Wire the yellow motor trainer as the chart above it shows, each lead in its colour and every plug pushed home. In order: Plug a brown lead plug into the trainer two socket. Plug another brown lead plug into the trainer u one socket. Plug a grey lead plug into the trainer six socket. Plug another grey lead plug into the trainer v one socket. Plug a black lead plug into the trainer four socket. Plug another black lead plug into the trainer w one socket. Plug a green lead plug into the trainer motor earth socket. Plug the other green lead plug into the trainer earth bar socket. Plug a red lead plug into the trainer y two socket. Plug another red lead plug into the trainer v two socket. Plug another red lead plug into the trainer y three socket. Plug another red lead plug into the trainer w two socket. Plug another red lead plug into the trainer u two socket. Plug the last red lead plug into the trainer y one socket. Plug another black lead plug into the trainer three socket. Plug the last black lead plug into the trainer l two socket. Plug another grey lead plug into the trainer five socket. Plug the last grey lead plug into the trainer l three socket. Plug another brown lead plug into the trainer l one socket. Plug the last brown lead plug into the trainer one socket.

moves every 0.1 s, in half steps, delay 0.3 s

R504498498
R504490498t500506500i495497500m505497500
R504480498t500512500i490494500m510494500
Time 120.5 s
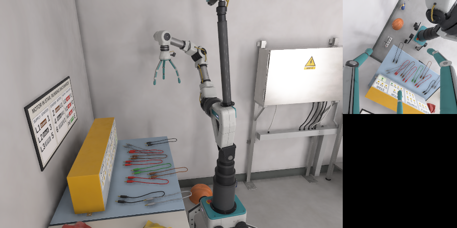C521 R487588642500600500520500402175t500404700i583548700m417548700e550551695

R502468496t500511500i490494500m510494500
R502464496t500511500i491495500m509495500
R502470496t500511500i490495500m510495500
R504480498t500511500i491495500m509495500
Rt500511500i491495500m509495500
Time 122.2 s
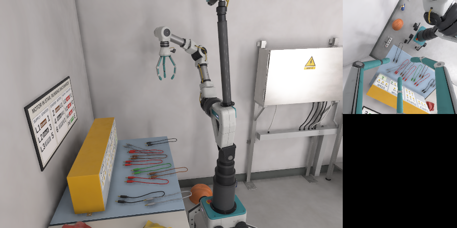C521 R487581642500600500520500402067t500462700i535520700m465520700e550549692

Rt500505500i495497500m505497500
R504490498t500502499i499499499m501499499e508492501
R506480499t500509498i492495497m508495497e517478496
R508466499500500502500t500501500i498499500m502499500e521464494
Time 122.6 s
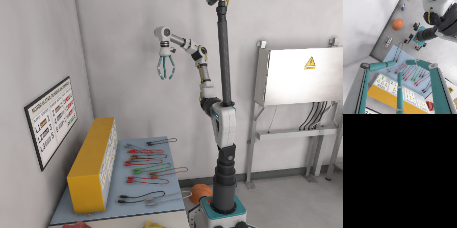C521 R487581642500600500520500402035t500478700i521512700m479512700e550549692

R508452499t500498501i500500501m500500501e514454497
R506440499e508448499
R504432498e500444498
R502434496e498446500
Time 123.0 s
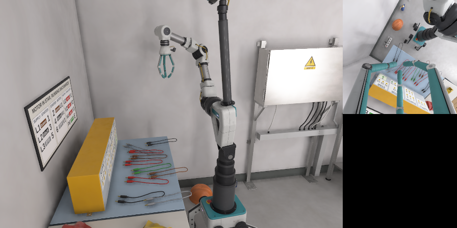C521 R488579642500600500520500402020t500484699i515509698m485509698e552546691

R502440496e498448504
R502444498e497448506
R502444498e497448506
R502442498e497448506
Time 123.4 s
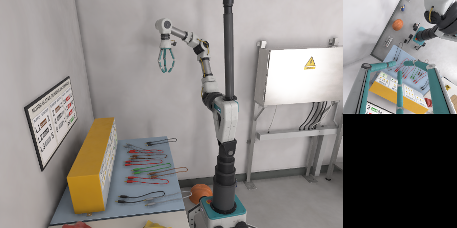C521 R488568642499600500520500402026t500480700i517510699m483510699e553536689

R502442498e498448504
R500444496e498448504
R502444496e498448504
R502448496e497450506
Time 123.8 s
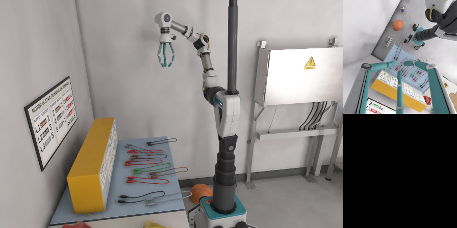C521 R488559642499600500520500402026t500480700i517510699m483510699e553527689

R502446498e497450506
R500446498e497450506
R500446498e495450506
R500446496e496450504
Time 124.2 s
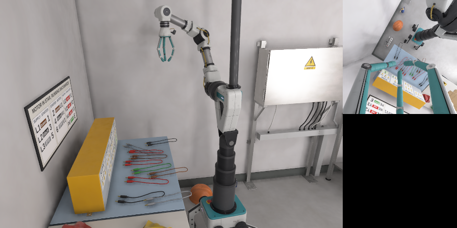C521 R488550642499600500520500402026t500480700i517510699m483510699e553518689

R502448496e497452506
R502446496e497452506
R504446498e497450506
R502448498e497450506
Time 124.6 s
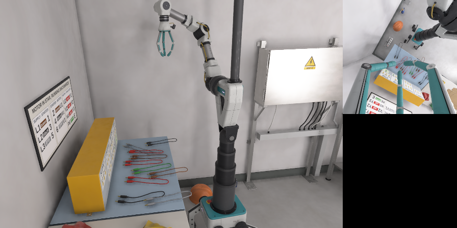C521 R487542642500600500520500402026t500480700i517510699m483510699e553509689

R502456498e497452510
R502466496e497460512
hold
hold
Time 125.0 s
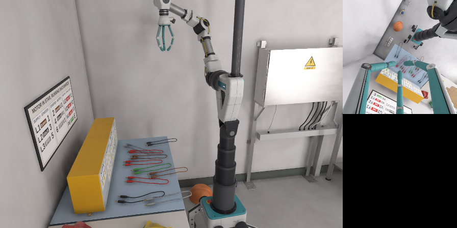C521 R487533642499600500520500402026t500480700i517510699m483510699e553501689

hold
hold
hold
B501505499
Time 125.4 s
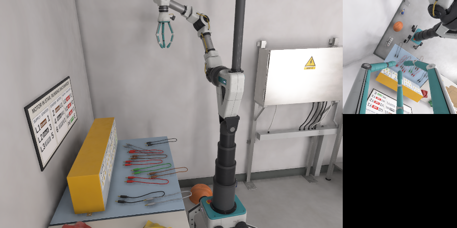C521 R487530642499600500520500402026t500480700i517510699m483510699e553495690

R504496498 B502514498
B504526496
B505538495
B507548493
B508555492
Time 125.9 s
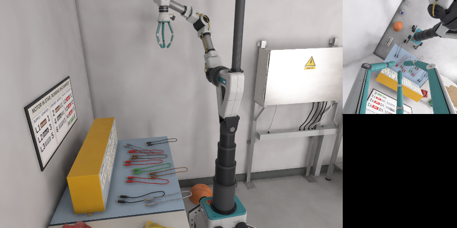C521 R487530642499600499519499402026t500480700i517510699m483510699e553495687

R505494486502500500500 B510560491
B510562491
B510563491
B509561491
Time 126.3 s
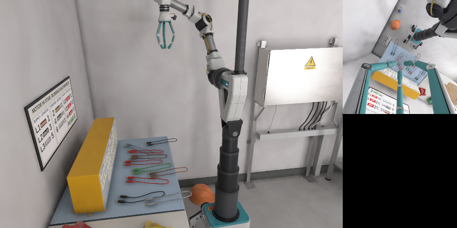C521 R489530622499600499517500402026t500480700i517510699m483510699e556494666

B509558491
B508553492
B507546493
B506536495
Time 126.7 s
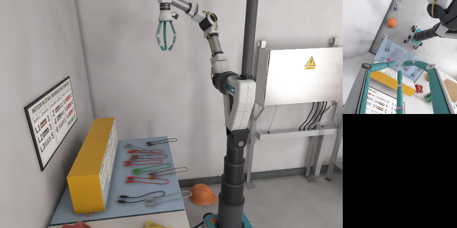C521 R491529596500600500515500401026t500480700i517510699m483510699e559495640

B504526496
B502514498
hold
hold
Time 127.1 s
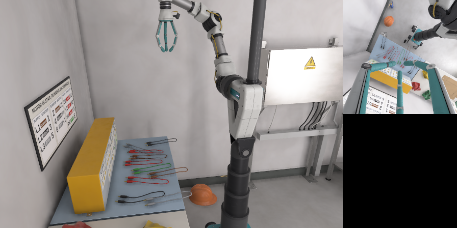C521 R492529577500600500513500401026t500480700i517510699m483510699e561496622

hold
hold
hold
hold
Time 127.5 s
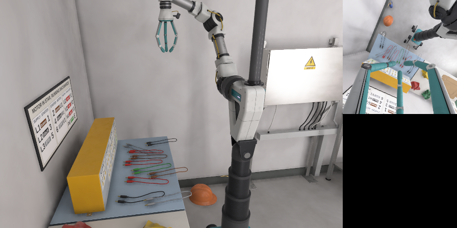C521 R492529575500600500512500401026t500480700i517510699m483510699e561496619

hold
hold
R504498496
hold
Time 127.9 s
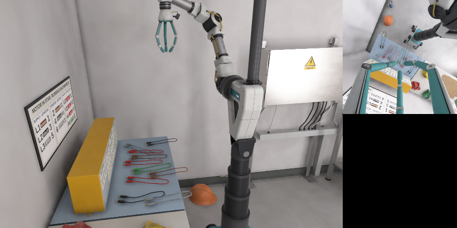C521 R492530576500600500512500401026t500480700i517510699m483510699e561495618

hold
hold
R500500496
R496506496496498502500
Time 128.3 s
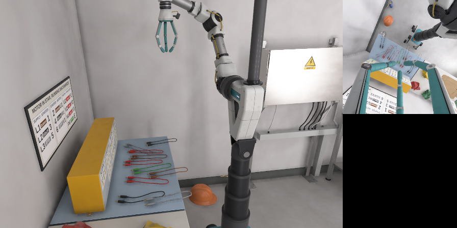C521 R492529575500600500512500401026t500480700i517510699m483510699e561495617

R490512498492496504500
R482520500486494506500e501518530
R474528499482492508500e503522534
R468536497476490509500e505526542
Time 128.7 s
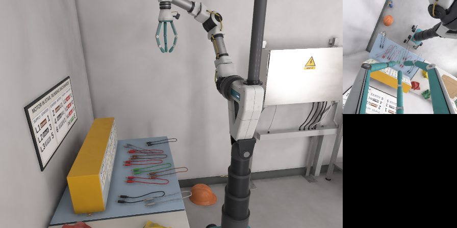C521 R492530575499600499512500401026t500480700i517510699m483510699e561495618

R462542495472488511500e503534550
R456548493468488513500e503542558
R452552491464488517500e502550564
R448556487460488519500e502556570
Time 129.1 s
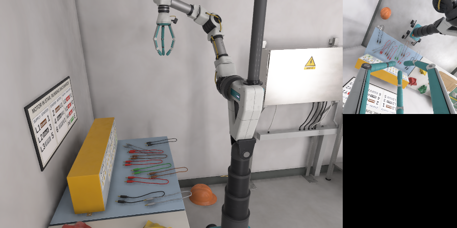C521 R487534574496599490517491402026t500480700i517510699m483510699e561498622

R444558483455488521500e502564574
R443558479451490523500e502572576
R439560474447492527500e502582578
R437558470445496529500e502592580
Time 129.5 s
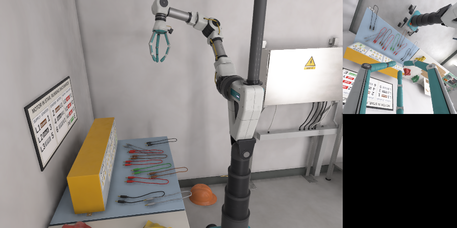C521 R478543572489595470525474407026t500480700i517510699m483510699e562505631

R437556468443500529500e500600578
R437554466441506531500e500610576
R437552466441512529500e500618574
R439552468441516529500e498628570
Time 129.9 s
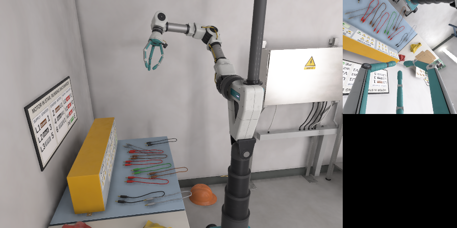C521 R467552567479580444535453419026t500480700i517510699m483510699e562516643

R439552470443522527500e496634564
R441558472443528523500e495642556
R445564475448534517500e495648550
R453572477452538511500e491656540
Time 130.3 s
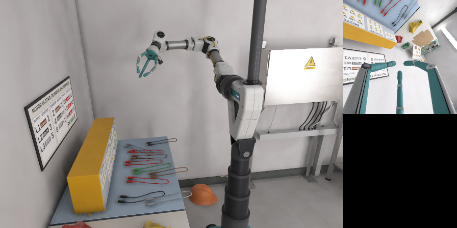C521 R455559561465554423541435436026t500480700i517510699m483510699e561533654

R461582477458540505500e489658530
R471592473464542499500e489656522
R481604467470542491500e486652508
R491612460478540485500e482648498
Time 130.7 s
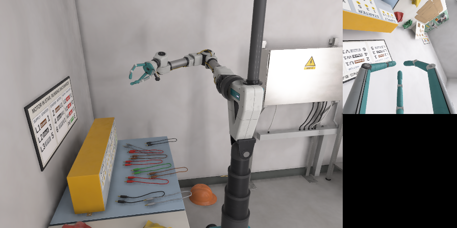C521 R445568557448524418539422451027t500480700i517510699m483510699e560555662

R493612466492538486500e478638487
R486600484512532492500e480614483
R480590501530526497500e482588482
R478590513544520495500e482566484
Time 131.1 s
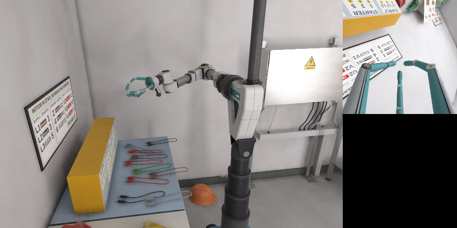C521 R440584554430511429527412460027t500480700i517510699m483510699e558580665

R481604520552516489500e478552481
R489622522555514477500e474542483
R503632522557510469500e468532481
R519634521557504463500e466524481
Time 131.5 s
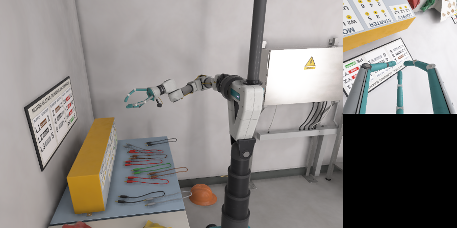C521 R436600554421521443516417447027t500480700i517510699m483510699e554598662

R534630517557498461500
R548622511557492459500
R558610507555486461500
R566596508553482463500
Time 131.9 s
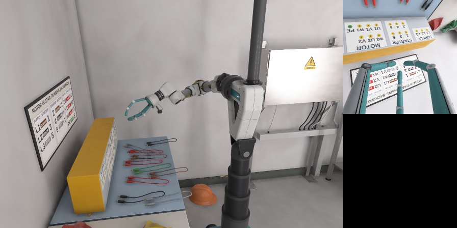C521 R435623559422547458502435424027t500480700i517510699m483510699e548606658

R568582508549478465500
R568568510545476467500
R566556510541476469500
R560544510537478473500
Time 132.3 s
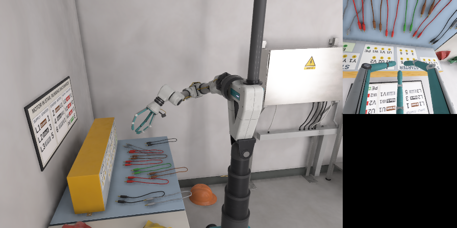C521 R445644562438573472496462408027t500480700i517510699m483510699e541609654

R552532509533480477500e474494489
R544522509527484481500e478492491
R536516509522488485500e484490496
R528510507516492488500
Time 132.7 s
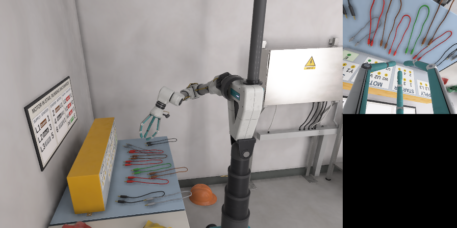C521 R456656565455588485504485401027t500480700i517510699m483510699e536610651

R518506504
R510500500506498496500
hold
R504498498
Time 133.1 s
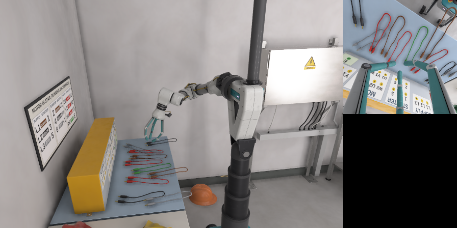C521 R463660567465593494511498401027t500480700i517510699m483510699e532609649

hold
hold
hold
hold
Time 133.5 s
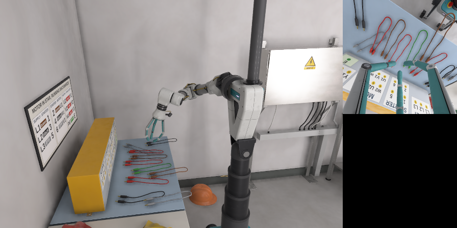C521 R464660567466594496512500401027t500480700i517510699m483510699e531609649

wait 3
R508514498504508492500
R514530500506518482500
R520546501509526474500
R520552501509532470500
R522554501507534468500
R522554503507534466500
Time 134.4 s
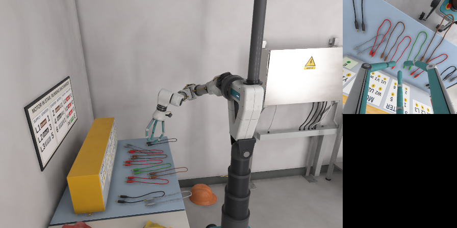C521 R465662568470595498509501400027t500480700i517510699m483510699e530611647

R522554503505532466500
R522556505503532468500e484508484
R522556505501534468500e486496492
R520556507501534468500e488496494
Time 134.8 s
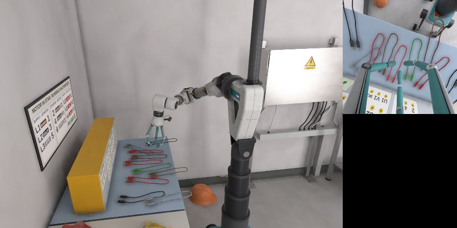C521 R470672569488599506491505401027t500480700i517510699m483510699e525616641

R518556506499534468500
R516556506497534470500
R514552504497526478500
R510544502498516486500
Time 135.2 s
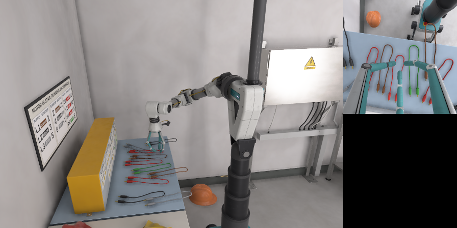C521 R474682570508599507474509404027t500480700i517510699m483510699e522617638

R508530500
hold
hold
hold
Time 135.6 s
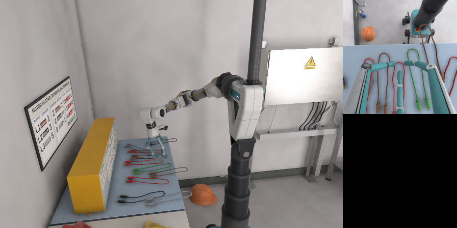C521 R477690571523597503460512409027t500480700i517510699m483510699e522620637

hold
R502508500
R504520502
R506530502
R506534502
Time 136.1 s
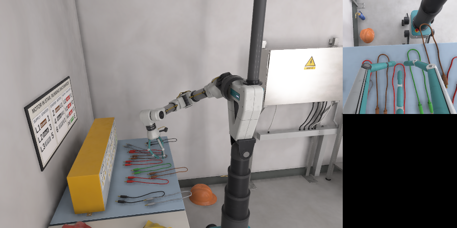C521 R477693571524597503460513409027t500480700i517510699m483510699e522621636

R506530500
R506522500
R504512498
hold
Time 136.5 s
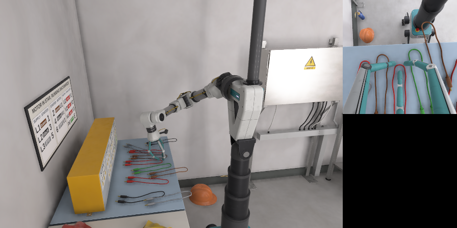C521 R478697572524597503460513409027t500480700i517510699m483510699e523622636

hold
hold
R514500498
R524500501m498501501
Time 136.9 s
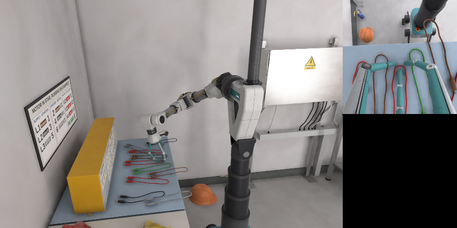C521 R478700572524597503459513409026t500480700i517510699m484509699e523623636

R542498503m498502501
R556498505
R576500510m498502502
R592500512
R610500515
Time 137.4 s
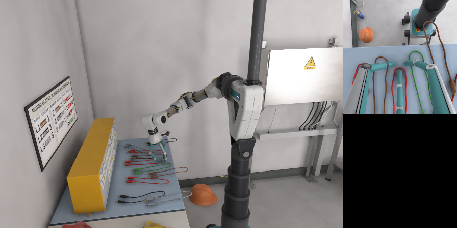C521 R481700572523597503460513409026t500480700i517510699m484509699e525623638

R620504517m498500501
R624512517
R622520517500500496500
R606522513500500490500
